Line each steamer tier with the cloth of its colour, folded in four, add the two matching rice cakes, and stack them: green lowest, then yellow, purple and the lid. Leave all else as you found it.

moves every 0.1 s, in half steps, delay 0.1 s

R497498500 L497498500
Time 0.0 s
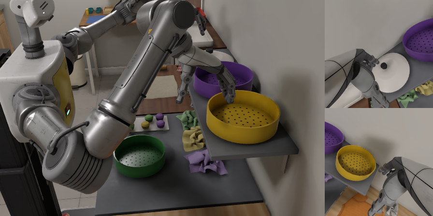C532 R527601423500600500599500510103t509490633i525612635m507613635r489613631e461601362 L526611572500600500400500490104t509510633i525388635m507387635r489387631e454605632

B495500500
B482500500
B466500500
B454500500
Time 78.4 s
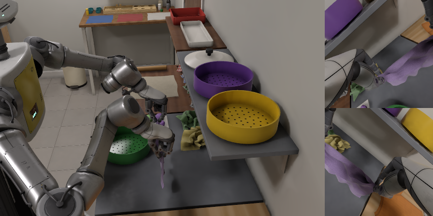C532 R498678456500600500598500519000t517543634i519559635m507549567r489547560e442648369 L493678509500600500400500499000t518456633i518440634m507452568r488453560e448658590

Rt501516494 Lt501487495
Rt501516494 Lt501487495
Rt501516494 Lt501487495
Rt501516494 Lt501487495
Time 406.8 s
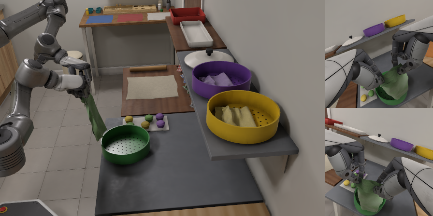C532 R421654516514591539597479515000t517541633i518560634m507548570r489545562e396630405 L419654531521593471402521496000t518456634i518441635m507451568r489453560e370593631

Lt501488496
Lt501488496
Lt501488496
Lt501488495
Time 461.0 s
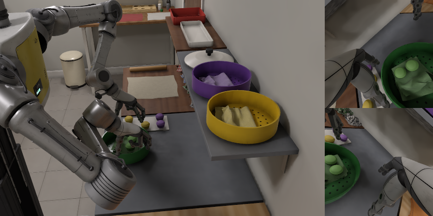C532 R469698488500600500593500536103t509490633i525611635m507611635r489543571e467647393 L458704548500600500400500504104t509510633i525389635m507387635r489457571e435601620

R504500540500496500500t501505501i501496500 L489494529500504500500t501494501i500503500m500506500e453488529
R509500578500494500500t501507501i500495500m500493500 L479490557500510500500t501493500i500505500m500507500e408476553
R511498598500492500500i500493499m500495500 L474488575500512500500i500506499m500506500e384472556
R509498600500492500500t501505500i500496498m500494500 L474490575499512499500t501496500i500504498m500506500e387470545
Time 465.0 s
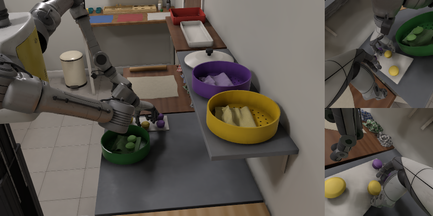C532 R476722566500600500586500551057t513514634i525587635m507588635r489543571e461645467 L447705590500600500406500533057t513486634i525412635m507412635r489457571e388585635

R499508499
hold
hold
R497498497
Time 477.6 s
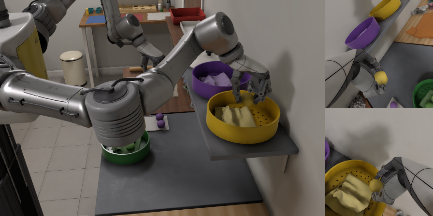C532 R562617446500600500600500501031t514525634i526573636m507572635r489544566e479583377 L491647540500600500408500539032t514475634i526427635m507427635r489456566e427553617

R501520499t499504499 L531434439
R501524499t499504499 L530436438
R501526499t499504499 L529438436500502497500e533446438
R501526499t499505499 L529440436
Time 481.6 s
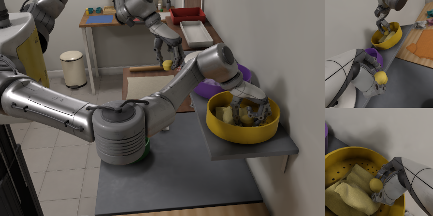C532 R564637446500600500600500502043t514521634i526581636m507580635r489543571e480594377 L505619510500600500409500541032t514475634i526427635m507427635r489456566e440528590

hold
hold
hold
R496484501
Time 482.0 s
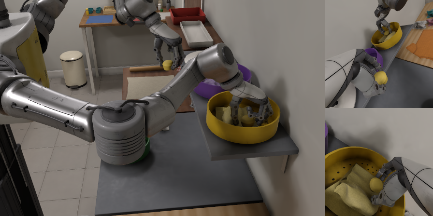C532 R564637446500600500600500502052t513517634i526585636m507585635r489543571e480594377 L505619510500600500409500541032t514475634i526427635m507427635r489456566e440528590

R496470501
R497458500e505474506
R496454498 L499496499
R491442490 L510494491e512490478
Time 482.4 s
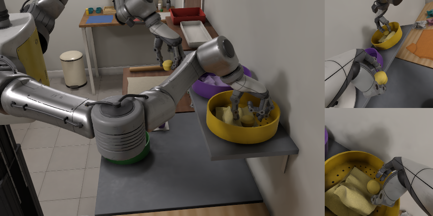C532 R564631446500600500600500501052t513517634i526585636m507585635r489543571e480591377 L505619510500600500409500541032t514475634i526427635m507427635r489456566e439529590

R484434477 L525488477e523486463
R476438462 L540486464
R468450453t500499500 L549486456
R462464448500498500500 L553488452500498500500
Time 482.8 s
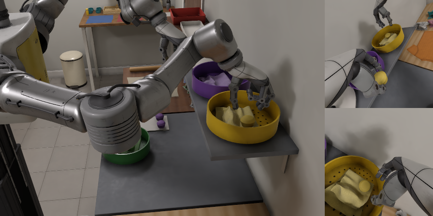C532 R561619441500600500600500501052t513517634i526585636m507585635r489543571e477584373 L512617505500600500409500541032t514475634i526427635m507427635r489456566e442526583

R455480447500496500500i500501500m500501500 L551492452500494500500
R446492443499494501500t500499500 L551492452500492500500
R439494442499494501500 L549492450500492497500e537504431
R436494442501494501500t500499500i500501500m500501500 L552492450500492497500e536508430
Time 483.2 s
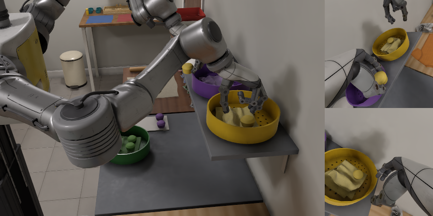C532 R551615429501600500600499505053t513516634i526586636m507586635r489543571e469582362 L524615495499600500407499537032t514475634i526427635m507427635r489456566e450525570

R435494446501494501500t500499500i500502500m500502500 L554494449500494497500e536514430
R439496456500494503500t500498500 L554496449499494499500e536520430
R445496469499494501500 L556496449499492499500
R451498479 L561498451499490499500
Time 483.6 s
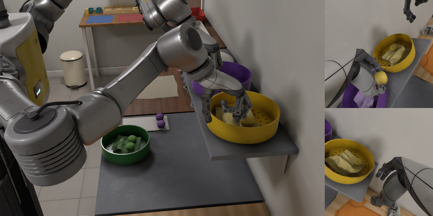C532 R538614418501600500600499509056t513515634i526587636m507587635r489543571e456579349 L535615483499600500406499533032t514475634i526427635m507427635r489456566e456527556

R454502485 L562500449500490497500
R455502489 L565502447500490497500
R457502491 L566502445500488497500
R461502492 L565504447500488497500
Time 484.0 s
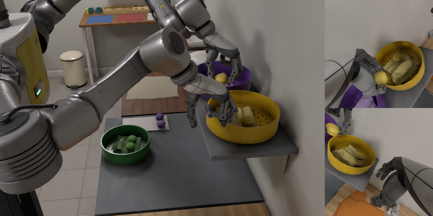C532 R529615414501600500600499510057t513514634i526587636m507588635r489543571e448577343 L549615472499600500403499526032t514475634i526427635m507427635r489456566e463534541

R465504494 L559506452500490497500e528562418
R473504497 L547508463500490497500
R482500498 L534512475500490497500
R489498502 L523520487500492497500
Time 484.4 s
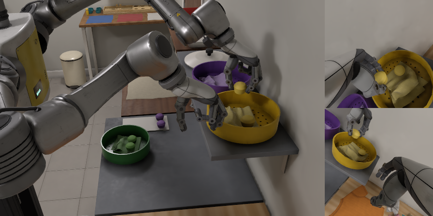C532 R523616413500600500600500510057t513514634i526587636m507588635r489543571e442575340 L561617461499600500402499518032t514475634i526427635m507427635r489456566e469546526

L514534495
L507548499
L503556500
L499538501
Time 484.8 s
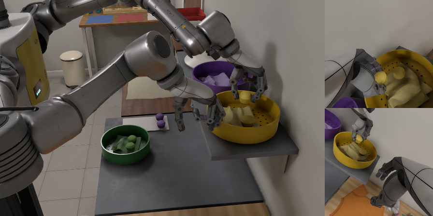C532 R523616413500600500600500510057t513514634i526587636m507588635r489543571e442575340 L565625460500600500401500516032t514475634i526427635m507427635r489456566e471553521

hold
hold
hold
hold
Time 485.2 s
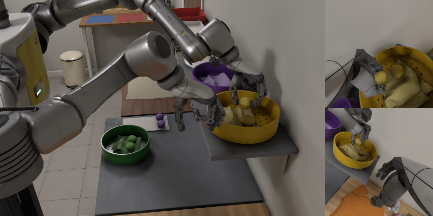C532 R523616413500600500600500510057t513514634i526587636m507588635r489543571e441575340 L565629459500600500401500516032t514475634i526427635m507427635r489456566e472556521

L497498503
R498498504
hold
hold
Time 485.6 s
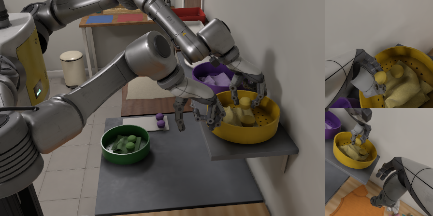C532 R523616413500600500600500510057t513514634i526587636m507588635r489543571e442575340 L565629459500600500401500516032t514475634i526427635m507427635r489456566e472556521

hold
L496508504
L494520505e503516492
R498498504 L494526505
L496520504
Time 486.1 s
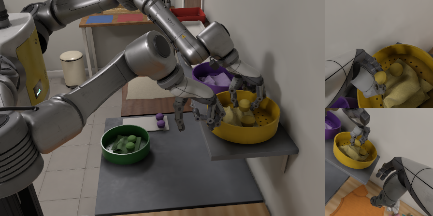C532 R523616413500600500600500510057t513514634i526587636m507588635r489543571e442575340 L565632460500600500401500516032t514475634i526427635m507427635r489456566e472557520

L496516504
L496514504
L494512503
L496510501
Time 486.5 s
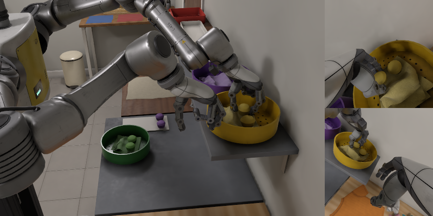C532 R523616413500600500600500510057t513514634i526587636m507588635r489543571e442575340 L565636460500600500401500516032t514475634i526427635m507427635r489456566e473558520

hold
hold
hold
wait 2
L494496505
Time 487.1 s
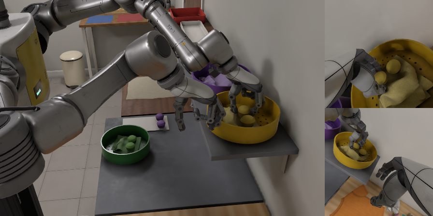C532 R523616413500600500600500510057t513514634i526587636m507588635r489543571e442575340 L565637460500600500401500516032t514475634i526427635m507427635r489456566e473559520

hold
hold
L494498503
hold
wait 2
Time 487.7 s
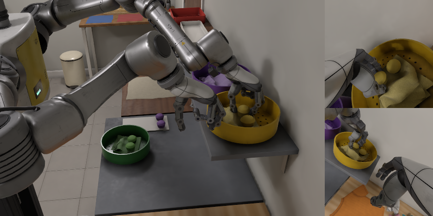C532 R523616413500600500600500510057t513514634i526587636m507588635r489543571e442575340 L564637460500600500401500516032t514475634i526427635m507427635r489456566e473559521

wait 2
Lt500496500
Lt500497500i499500500m500499500r500500502
Lt500501500i500495500m500495500r500501505
Lt499505500i500491500m500491500r500501505
Lt498509500i500488500m500489500
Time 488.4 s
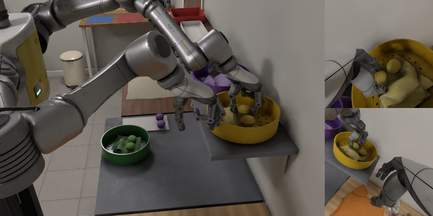C532 R523616413500600500600500510057t513514634i526587636m507588635r489543571e442575340 L564637460500600500401500516035t514475634i526425636m507424635r489456569e473559521

Lt498510500i500492500m500493500
Lt499508500i500496500
Lt499505500
Lt500499500
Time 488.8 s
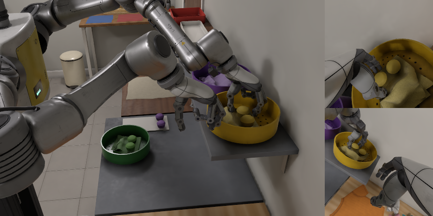C532 R523616413500600500600500510057t513514634i526587636m507588635r489543571e442575340 L564637460500600500401500516054t513485634i526415636m507415635r489457571e473559521

hold
hold
Lt500498500
hold
L497488503t500498500
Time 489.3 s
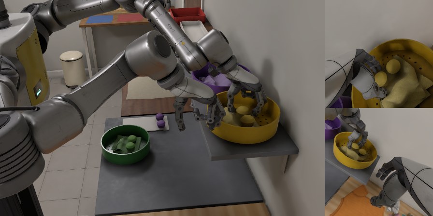C532 R523616413500600500600500510057t513514634i526587636m507588635r489543571e442575340 L564637460500600500401500516052t513484634i526415636m507415635r489457571e473559521

L497472503
L496458504
L494452503t500501500
L487446506t500501500e493476501
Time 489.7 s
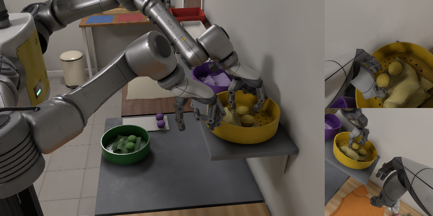C532 R523616413500600500600500510057t513514634i526587636m507588635r489543571e442575340 L564632460500600500401500516051t513482634i526415636m507415635r489457571e473557521

L474440513e487458512
L456440523e480442529
L440446535e474432543
L431458543500502500500t500501500i500499500m500499500e471432548
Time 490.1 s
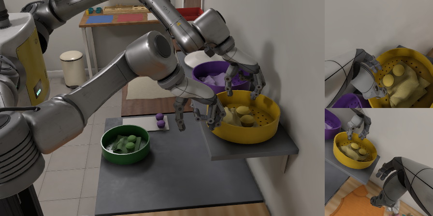C532 R523616413500600500600500510057t513514634i526587636m507588635r489543571e442575340 L560621462501600500401500516051t513483634i526415636m507415635r489457571e469546525

L430476547e471442551
L428488552500504503500t500502500i500498500m500498500e470452557
L423492558500506503500i500499500e468454564
L417494567t500502500i500498500m500498500e464456570
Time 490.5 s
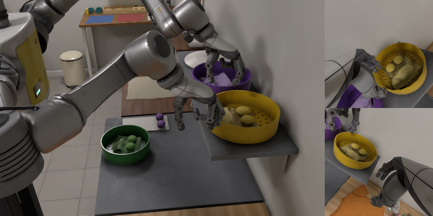C532 R523616413500600500600500510057t513514634i526587636m507588635r489543571e442575340 L546615471501600500402501518053t513484634i526414636m507414635r489457571e462531537

L411496572500504503500e461460576
L426498559500504503500
L459500532
hold
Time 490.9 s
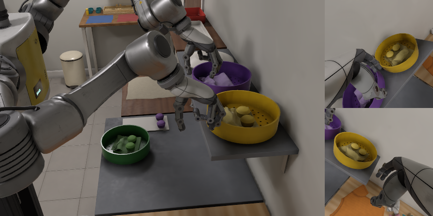C532 R523616413500600500600500510057t513514634i526587636m507588635r489543571e442575340 L530614484501600500402501521057t513486634i526412636m507413635r489457571e453522552

hold
hold
hold
L495496507
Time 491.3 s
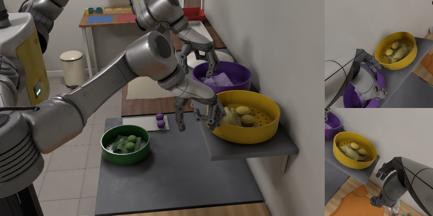C532 R523617413500600500600500510057t513514634i526587636m507588635r489543571e442575340 L529615485500600500402500521057t513486634i526412636m507412635r489457571e453522553

hold
L497498506
hold
hold
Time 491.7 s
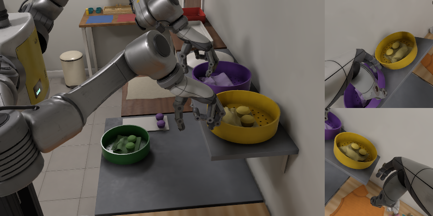C532 R523616413500600500600500510057t513514634i526587636m507588635r489543571e442575340 L529614486500600500402500521057t513486634i526412636m507412635r489457571e453522553

hold
R488500511 L467504530
R478504520 L436508558
R472508531 L421512571
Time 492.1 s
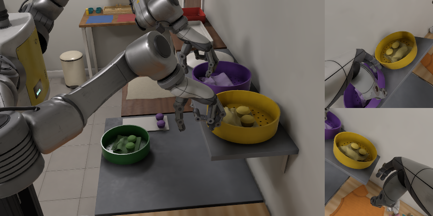C532 R522617413500600500600500510057t513514634i526587636m507588635r489543571e442575340 L527615487500600500402500521057t513486634i526412636m507412635r489457571e452522556

R471512534 L424516571e472502571
R476518533 L433524569500500500500e475508568
R480520532 L443526565
R480522534 L451528566
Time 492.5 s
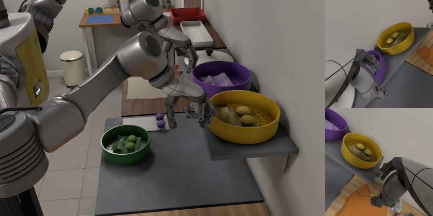C532 R517619420501600500600499510057t513514634i526587636m507588635r489543571e444577341 L512618502501600500402501521057t513486634i526412636m507412635r489457571e445522572

R480524540 L460530569e483544583
R478526544500496500500e529518517 L468534572e485550581
R479528551500494500500e532520517 L475536574500498503500
R479534554500494500500 L477542572501496501500
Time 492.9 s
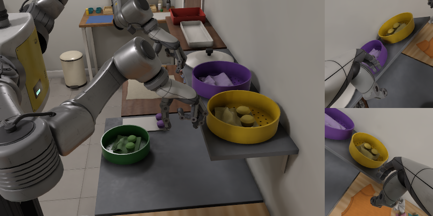C532 R514625427500600500599500511057t513514634i526587636m507588635r489543571e449581343 L504625515501600500402501521057t513486634i526412636m507412635r489457571e441530589

R480540556500494500500 L477548570500496500500
R480546558500494500500 L479554570e479570570
R480550564500492500500 L482558570500498500500e477572570
R481552568500494500500 L484560571500496500500
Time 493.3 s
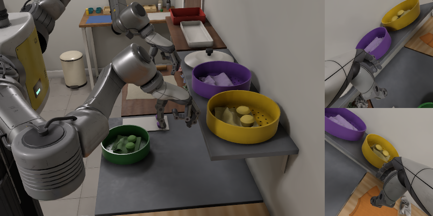C532 R510633439500600500599500515057t513514634i526587636m507588635r489543571e457588349 L500635530500600500402500519057t513486634i526412636m507412635r489457571e436540603

R481554568500494500500 L484562569500496500500
R481556568500494500500 L484564566500496500500
R481556568500494500500 L484566563e475564541
R482554567500492500500 L487564560500496500500e475562538
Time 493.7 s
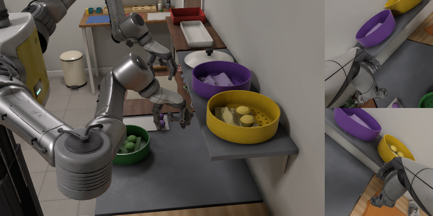C532 R506645453500600500598500520057t513514634i526587636m507588635r489543571e467600359 L497648544500600500401500516057t513486634i526412636m507412635r489457571e430553615

R482554567500492500500 L490564560
R482552567501492499500 L490564558500496500500
R482552567503492500500e524546556 L491564556
R484554569501490501500 L492566553500496500500
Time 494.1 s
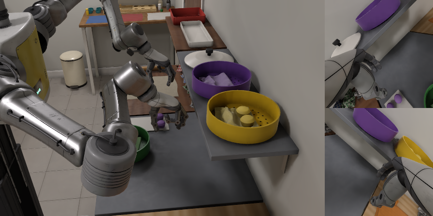C532 R503656468500600500597500525057t513514634i526587636m507588635r489543571e474611372 L495662557500600500401500514057t513486634i526412636m507412635r489457571e425565622

R485554570500490500500 L492568553500496500500
R485556570501490499500 L490570552500496500500
R485556570501492499500 L492568551500496500500
R485554570501492499500e509540564 L492570545500496500500e497544508
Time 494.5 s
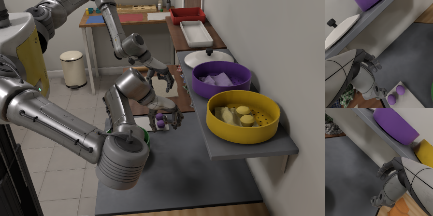C532 R501668483500600500595500532057t513514634i526587636m507588635r489543571e478621385 L494677569500600500401500511057t513486634i526412636m507412635r489457571e421574626

R485552570501490499500 L494570541499496499500e501548504
R488550567501490499500 L494572535500496497500e501552504
R490548563500490500500 L494570529501496499500
R490544560500490500500 L496570522
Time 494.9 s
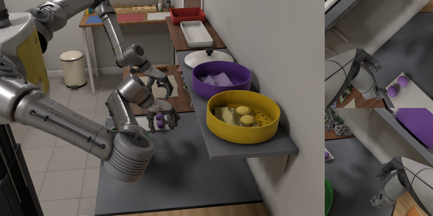C532 R498680498500600500593500538057t513514634i526587636m507588635r489543571e480629399 L493692578500600500400500509057t513486634i526412636m507412635r489457571e420584628

R491540559503490500500 L496570517
R491540556503490500500e495520551 L496570514
R492536551501492499500e496514547 L497564511
R494520529501494499500 L498540504
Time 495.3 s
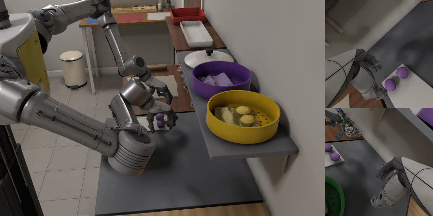C532 R497689511500600500590501544057t513514634i526587636m507588635r489543571e480635410 L493707583500600500400500508057t513486634i526412636m507412635r489457571e420596628

R495508510 L497516500
hold
hold
L499496499500500500500
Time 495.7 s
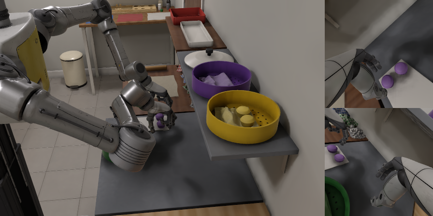C532 R496692516500600500588500547057t513514634i526587636m507588635r489543571e479636414 L493713584500600500400500508057t513486634i526412636m507412635r489457571e421601627

hold
R500498497
R500498494
hold
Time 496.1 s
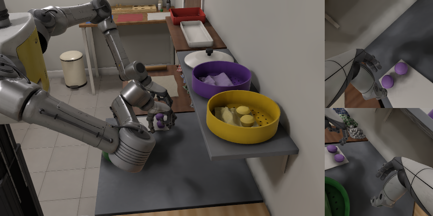C532 R496692515500600500588500547057t513514634i526587636m507588635r489543571e479636414 L493713584500600500400500508057t513486634i526412636m507412635r489457571e420601627

hold
hold
hold
L500512494
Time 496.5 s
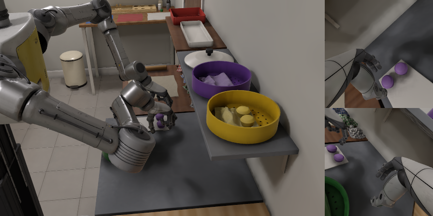C532 R496692515500600500588500547057t513514634i526587636m507588635r489543571e479636413 L493713584500600500400500508057t513486634i526412636m507412635r489457571e421601627

L500526492
L500532492
L500530494
L499524496
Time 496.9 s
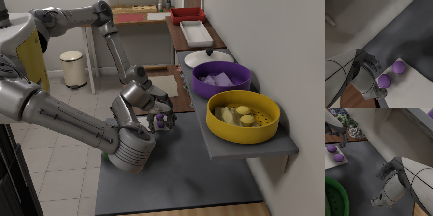C532 R496692515500600500588500547057t513514634i526587636m507588635r489543571e479636413 L493718583500600500400500508057t513486634i526412636m507412635r489457571e421605626

L497522497
L499518499
L499516499e507514493
hold
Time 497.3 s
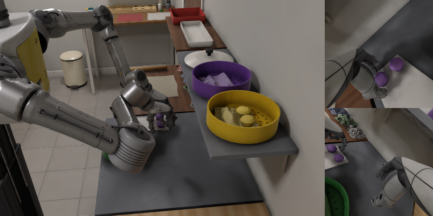C532 R496692515500600500588500547057t513514634i526587636m507588635r489543571e479636413 L493723583500600500400500508057t513486634i526412636m507412635r489457571e422610625

hold
L497498500
hold
Lt500498500i500502500m500502500
Lt501495500i500505500m500505500
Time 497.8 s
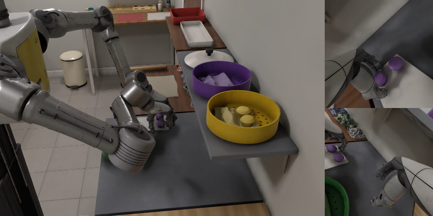C532 R496692515500600500588500547057t513514634i526587636m507588635r489543571e479636413 L493724583500600500400500508057t513486634i526412636m507412635r489457571e422610625

Lt501495500
Lt501495500i500505500m500505500
Lt501496500i500505500m500505500
Li500505500m500505500
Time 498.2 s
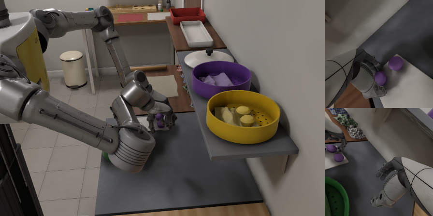C532 R496692515500600500588500547057t513514634i526587636m507588635r489543571e479636413 L493724583500600500400500508047t513481634i526417636m507417635r489457571e422610625

Lt501497500i500505500m500505500
Lt501496500i500505500m500505500
Li500505500m500505500
Lt500500501i500506500m500505500
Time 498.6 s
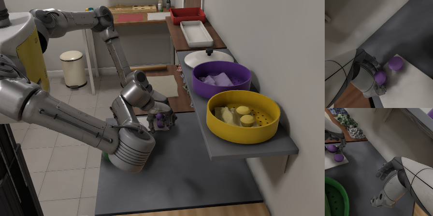C532 R496692515500600500588500547057t513514634i526587636m507588635r489543571e479636413 L493724583500600500400500508037t514477634i526424636m507424635r489457571e422610625

Lt500499500i500501500m500501500
Lt500494499i499501499m500501499r500500499
Lr500500497
Lt501493499i500503500m500503500
